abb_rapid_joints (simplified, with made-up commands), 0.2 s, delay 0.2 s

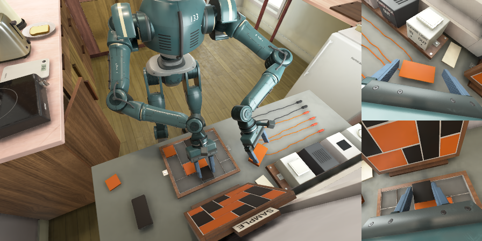R joints 63 14 -79 78 -152 67 62, 615 -12 60, 65 8 -76, 14 -99 1, 48. L joints 72 36 -93 91 -148 84 103, 584 252 59, 53 43 -73, 63 -78 -1, 110. Torso joints 384. Base. Camera 807 -175 739, -55 15 -82, 25 97 1
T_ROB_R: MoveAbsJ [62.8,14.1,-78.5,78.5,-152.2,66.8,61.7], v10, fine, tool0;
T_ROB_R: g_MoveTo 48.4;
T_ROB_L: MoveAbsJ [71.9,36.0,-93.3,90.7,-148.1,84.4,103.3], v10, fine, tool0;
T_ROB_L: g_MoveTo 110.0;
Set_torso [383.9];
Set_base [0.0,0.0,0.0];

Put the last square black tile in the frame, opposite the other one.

T_ROB_R: MoveAbsJ [62.3,12.6,-78.8,76.3,-152.9,65.6,61.9], v50, fine, tool0;
T_ROB_R: g_MoveTo 40.4;
T_ROB_L: MoveAbsJ [71.5,36.3,-93.2,90.1,-148.2,83.8,103.4], v20, fine, tool0;
Set_base [-0.2,0.2,0.0];
